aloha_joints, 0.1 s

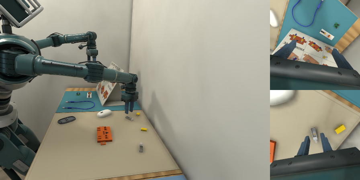R joints 84 20 -102 48 -84 75 -82, 610 -199 54, -1 1 -100, 94 33 0, 33. L joints 103 41 -90 88 -80 99 -132, 502 208 274, 0 0 -100, 0 100 0, 110. Torso joints 399. Base. Camera 99 -1060 508, 51 81 -30, 85 -52 7
[1.799, 0.712, -1.563, 1.542, -1.401, 1.732, -2.296, 1.00, 1.459, 0.358, -1.782, 0.844, -1.469, 1.317, -1.427, 0.30, 0.399, 0.000, 0.000, 0.000]

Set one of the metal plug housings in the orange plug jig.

[1.799, 0.712, -1.562, 1.542, -1.401, 1.732, -2.297, 1.00, 1.461, 0.357, -1.786, 0.852, -1.478, 1.309, -1.413, 0.30, 0.399, 0.000, 0.000, 0.000]
